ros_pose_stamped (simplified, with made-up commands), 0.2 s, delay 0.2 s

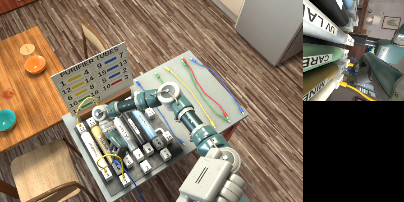R 468 -65 894, -18 81 -55, -98 -21 0, 0, tips 17 40 123, 15 61 125, 7 45 62, -10 43 56, -22 42 51. Base. Camera 131 190 2092, 25 -43 -87, -87 -49 -1
pose: {position: {x: 0.4676, y: -0.0651, z: 0.8939}, orientation: {x: -0.686, y: 0.553, z: 0.369, w: 0.295}}
gripper: {position: 0.0000}
thumb: {thumb_x: 0.0171, thumb_y: 0.0403, thumb_z: 0.1226}
index: {index_x: 0.0154, index_y: 0.0609, index_z: 0.1253}
middle: {middle_x: 0.0068, middle_y: 0.0449, middle_z: 0.0623}
ring: {ring_x: -0.0100, ring_y: 0.0434, ring_z: 0.0558}
little: {little_x: -0.0218, little_y: 0.0417, little_z: 0.0510}
base: {forward: 0.0000, left: 0.0000, turn_left: 0.000}

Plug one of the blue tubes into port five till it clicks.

pose: {position: {x: 0.4687, y: -0.0653, z: 0.8934}, orientation: {x: -0.691, y: 0.551, z: 0.360, w: 0.299}}
thumb: {thumb_x: 0.0197, thumb_y: 0.0733, thumb_z: 0.1036}
index: {index_x: 0.0263, index_y: 0.0154, index_z: 0.0955}
middle: {middle_x: 0.0068, middle_y: 0.0449, middle_z: 0.0622}
ring: {ring_x: -0.0101, ring_y: 0.0436, ring_z: 0.0556}
little: {little_x: -0.0213, little_y: 0.0413, little_z: 0.0514}
base: {forward: 0.0000, left: -0.0001, turn_left: 0.000}
